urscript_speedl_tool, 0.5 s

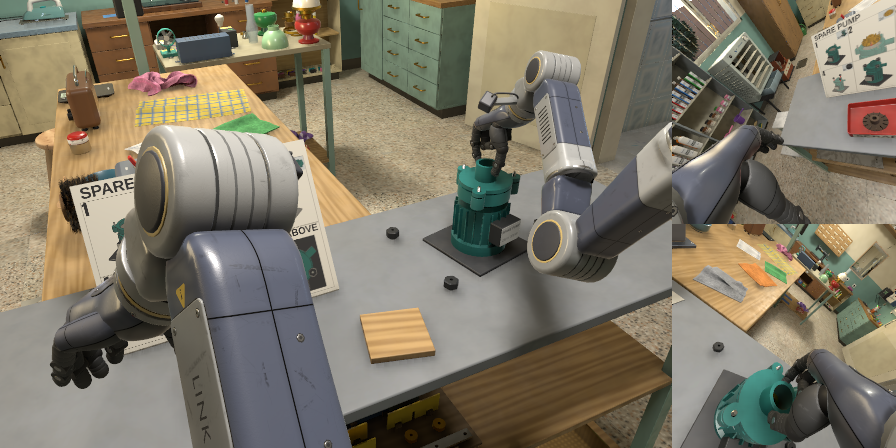R 282 473 960, 0 100 0, -39 0 92, 23, tips 15 21 124, 16 72 125, 6 45 62, -11 43 56, -22 42 51. L -163 338 307, 0 100 0, 89 0 -45, 96, tips 15 12 123, 21 -106 124, 4 -106 125, -13 -107 122, -28 -104 102. Base. Camera 667, -2 53 85, 100 4 0

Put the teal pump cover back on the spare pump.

speedl(in_tool([-0.001, -0.001, 0.011, 0.00, 0.00, -0.02]), a=5) # right
rq_move(183) # right
set_thumb([-0.003, -0.059, 0.014]) # right
set_index([-0.006, 0.054, 0.015]) # right
set_middle([0.000, 0.000, 0.000]) # right
set_ring([0.000, 0.000, 0.000]) # right
set_little([0.000, 0.000, 0.000]) # right
speedl(in_tool([-0.001, 0.001, 0.000, 0.00, 0.00, 0.00]), a=5) # left
rq_move(0) # left
set_thumb([0.000, 0.000, 0.000]) # left
set_index([0.000, 0.000, 0.000]) # left
set_middle([0.000, 0.000, 0.000]) # left
set_ring([0.000, 0.000, 0.000]) # left
set_little([0.000, 0.000, 0.000]) # left
set_base([0.000, 0.000, 0.000])
